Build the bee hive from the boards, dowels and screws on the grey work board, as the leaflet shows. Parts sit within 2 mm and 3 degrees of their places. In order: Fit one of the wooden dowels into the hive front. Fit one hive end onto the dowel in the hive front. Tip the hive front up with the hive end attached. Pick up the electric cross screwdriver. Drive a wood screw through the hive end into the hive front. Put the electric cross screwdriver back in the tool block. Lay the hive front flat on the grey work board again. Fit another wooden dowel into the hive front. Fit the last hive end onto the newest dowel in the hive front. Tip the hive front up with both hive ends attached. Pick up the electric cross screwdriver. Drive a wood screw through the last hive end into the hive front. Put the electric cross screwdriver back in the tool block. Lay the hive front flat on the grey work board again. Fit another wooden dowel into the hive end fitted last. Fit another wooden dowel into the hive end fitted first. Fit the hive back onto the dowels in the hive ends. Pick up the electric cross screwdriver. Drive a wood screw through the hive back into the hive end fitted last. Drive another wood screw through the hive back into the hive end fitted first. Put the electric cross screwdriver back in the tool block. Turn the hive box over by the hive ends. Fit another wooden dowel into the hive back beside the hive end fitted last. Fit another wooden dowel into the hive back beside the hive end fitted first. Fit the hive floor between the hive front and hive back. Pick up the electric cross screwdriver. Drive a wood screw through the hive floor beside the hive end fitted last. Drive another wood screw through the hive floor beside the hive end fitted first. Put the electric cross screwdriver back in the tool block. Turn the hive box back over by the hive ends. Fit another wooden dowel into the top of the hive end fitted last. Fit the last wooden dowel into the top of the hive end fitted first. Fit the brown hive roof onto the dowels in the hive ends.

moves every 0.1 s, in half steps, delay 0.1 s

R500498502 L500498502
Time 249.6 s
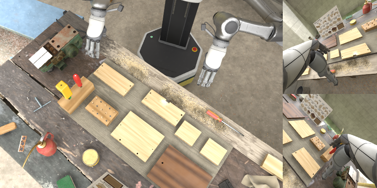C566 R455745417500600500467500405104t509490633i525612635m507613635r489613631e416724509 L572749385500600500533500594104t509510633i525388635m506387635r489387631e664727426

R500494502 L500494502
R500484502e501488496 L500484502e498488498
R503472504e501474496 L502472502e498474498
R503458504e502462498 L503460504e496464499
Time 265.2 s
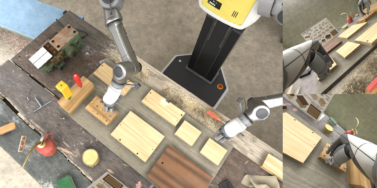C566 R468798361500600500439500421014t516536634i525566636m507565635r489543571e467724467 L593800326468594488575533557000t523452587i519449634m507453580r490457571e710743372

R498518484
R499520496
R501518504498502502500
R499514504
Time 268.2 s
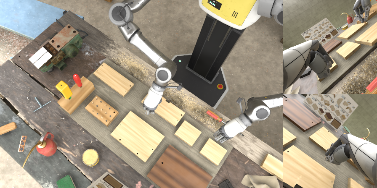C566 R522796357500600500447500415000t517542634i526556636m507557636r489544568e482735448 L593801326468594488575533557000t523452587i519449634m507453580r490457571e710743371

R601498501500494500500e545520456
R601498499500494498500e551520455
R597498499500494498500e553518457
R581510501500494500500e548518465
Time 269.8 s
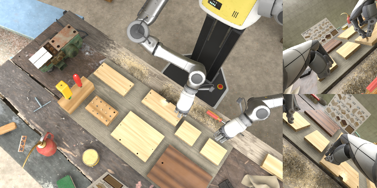C566 R555802355500600500453500412000t517542634i526556636m507557636r489544568e499743436 L593801326468594488575533557000t523452587i519449634m507453580r490457571e710743371

hold
R500500502
R500504500
R500504500
R500502502
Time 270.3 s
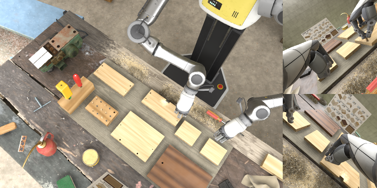C566 R555803355501600500453500412000t517542634i526556636m507557636r489544568e499743436 L593801326468594488575533557000t523452587i519449634m507453580r490457571e710743371

R500502502
R500504502
R501504504
R499504506
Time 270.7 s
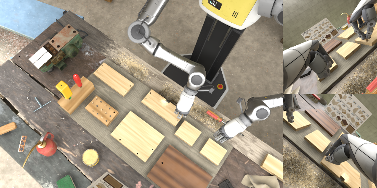C566 R555803355501600500453500412000t517542634i526556636m507557636r489544568e499744436 L593800326468594488575533557000t523452587i519449634m507453580r490457571e710743371

R499504506
R499506504
R500504502
hold
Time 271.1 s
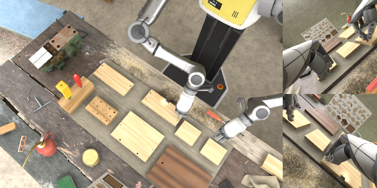C566 R555805356501600500453500412000t517543634i526556636m507556635r489544568e499744436 L593801326468594488575533557000t523452587i519449634m507453580r490457571e710743371

hold
hold
hold
Rt500499500i500501500
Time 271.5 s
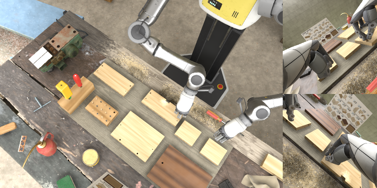C566 R555804356501600500453500412000t517543634i526556636m507556635r489544568e499744436 L593800326468594488575533557000t523452587i519449634m507453580r490457571e710743371

hold
hold
Rt500499500i500501500
Ri500501500
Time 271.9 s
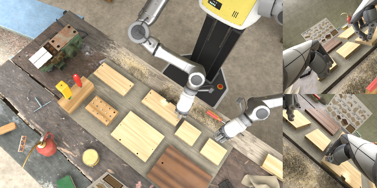C566 R555805356501600500453500412000t517541635i526557636m507555635r489544568e499744436 L593801326468594488575533557000t523452587i519449634m507453580r490457571e710743371

hold
Rt500499500i500501500
Ri500501500
hold
